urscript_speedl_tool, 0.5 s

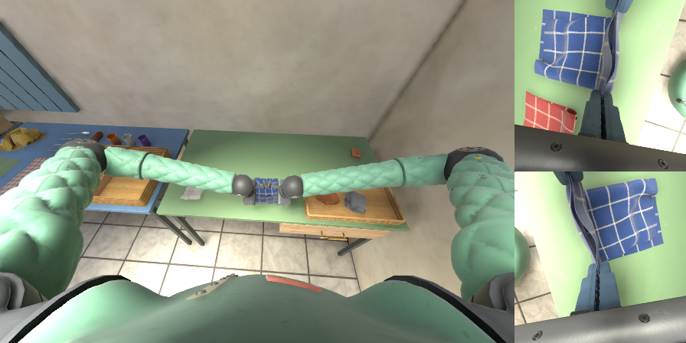R 101 753 420, -18 93 32, 6 -31 95, 2. L -13 752 421, 23 93 30, -5 31 -95, 2. Base. Head 0 52. Camera 1667, 0 79 61, 100 0 0

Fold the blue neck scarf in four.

speedl(in_tool([0.004, 0.026, -0.007, 0.19, 0.02, 0.05]), a=5) # right
rq_move(254) # right
speedl(in_tool([0.001, -0.027, -0.007, -0.19, 0.00, -0.02]), a=5) # left
rq_move(254) # left
set_base([0.000, 0.000, 0.000])
set_head([0.00, 0.00])
